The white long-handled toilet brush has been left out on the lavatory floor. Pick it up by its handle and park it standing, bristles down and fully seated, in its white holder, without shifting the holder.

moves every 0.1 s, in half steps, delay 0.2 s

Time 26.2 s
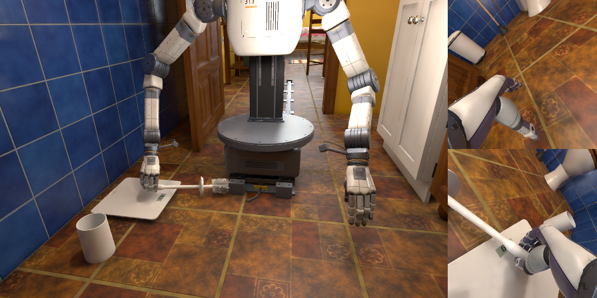C524 R417657514486599498517500401018t516531624i521563625m504563625r488563622l472560609e421539577 L592636431500600500522500597096t515512623i521394624m504394625r487393622l472396602e633559524

R488440492496498522500
R486436487496498522500
R491426478496494527500
R497418465496490531500
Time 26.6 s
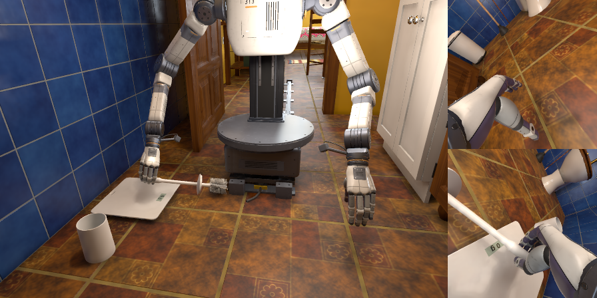C524 R415647513473596496519501402017t516531624i521563625m504563625r488563622l472560609e430541594 L592636431500600500522500597096t515512623i521394624m504394625r487393622l472396602e633559524

R504416455497486534500
R511424450497482534500
R520430445496480531500
R528434443496478531500
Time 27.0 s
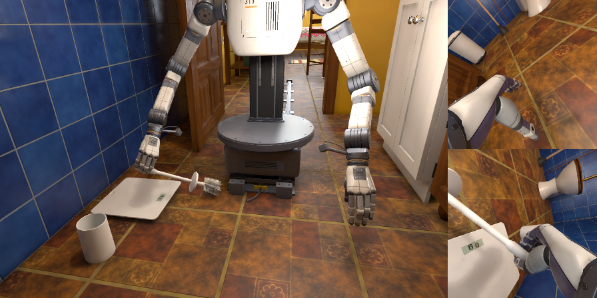C524 R414631506454588491526503403017t516531624i521563625m504563625r488563622l472560609e441545603 L592636431500600500522500597096t515512623i521394624m504394625r487393622l472396602e633559524

R534438443497478530500
R540442446495478529500
R544446450495480529500
R547450454494480530500
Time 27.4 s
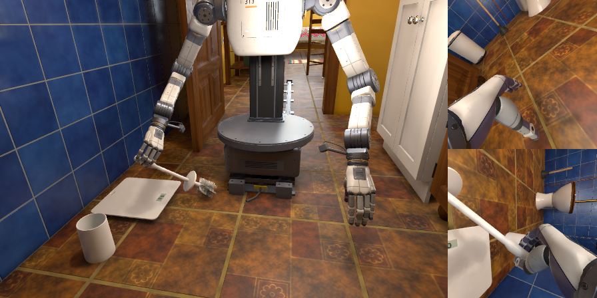C524 R419617495438576481539508408017t516531624i521563625m504563625r488563622l472560609e446549602 L592636431500600500522500597096t515512623i521394624m504394625r487393622l472396602e633559524

R552452457494480530500t500522492i500486495r500497499
R553454464494482530500
R556456472491484531500
R557458479488488534500
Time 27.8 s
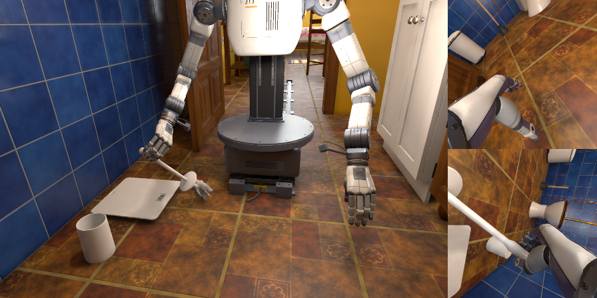C524 R428607485428561469549514414017t516531624i521563625m504563625r488563622l472560609e451553600 L592636431500600500522500597096t515512623i521394624m504394625r487393622l472396602e633559524

R555464487486492533500
R549466495484496532500
R538460505481502531500e608512515
R522448506480508528500e601506512
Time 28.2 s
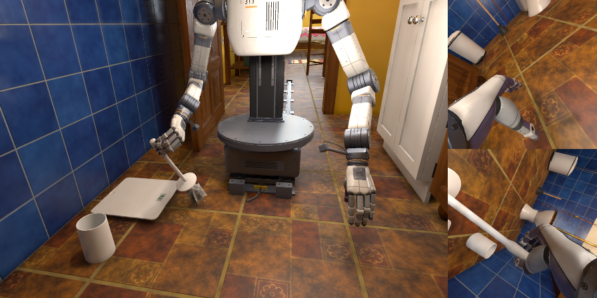C524 R439598481418541459551518416017t516531624i522563625m504563625r488563622l472560609e465558601 L592636431500600500522500597096t515512623i521394624m504394625r487393622l472396602e633559524

R497432496479510525500e560504500
R474418481478512523500e506506487
R455416469479512521500e448508474
R446414460480512517500e431512464
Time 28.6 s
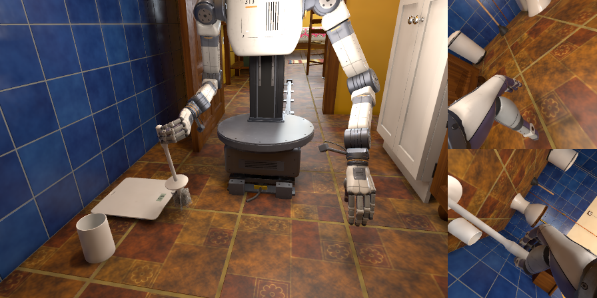C524 R441586481411519459544515411017t516531624i522563625m504563624r488562621l472560609e483560602 L592636431500600500522500597096t515512623i521394624m504394625r487393622l472396602e633559524

R441420458484510514500e442514454
R438426454488510512500e458514446
R433434450488510510500e458514439
R428440447489510508500
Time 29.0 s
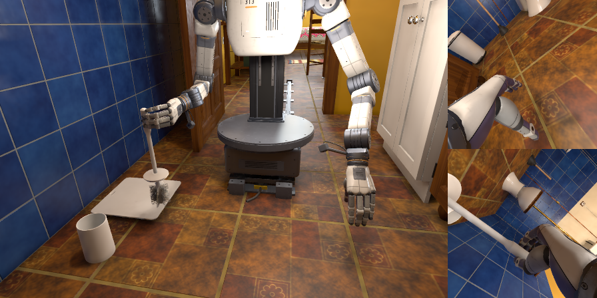C524 R430569474407504465536508407017t516531624i522563625m504563624r488563622l472560609e473562596 L592636431500600500522500597096t515512623i521394624m504394625r487393622l472396602e633559524

R425448443490508506500
R423456440493506505500t499521493i499486495m500496499
R420470436
R419482434
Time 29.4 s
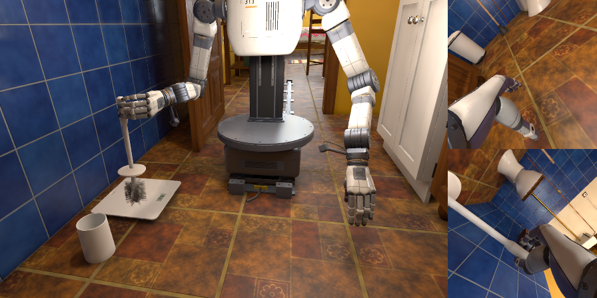C524 R416558463404497471529503404017t516531624i522563625m504563624r488563622l472560609e464564583 L592636431500600500522500597096t515512623i521394624m504394625r487393622l472396602e633559524

R418490431
R423496435
R431500441
R438502449
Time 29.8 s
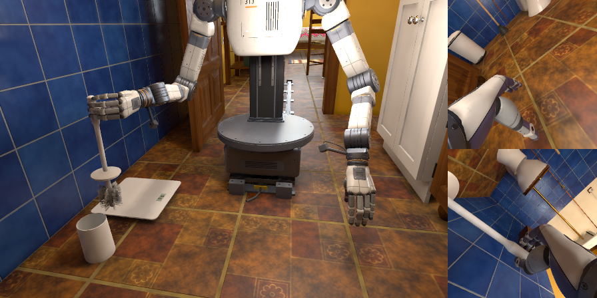C524 R400554450404496472528503404017t515531624i521563625m504563625r487563622l472560609e453563569 L592636431500600500522500597096t515512623i521394624m504394625r487393622l472396602e633559524

R451502458
R462500468
R475500479
R484500488
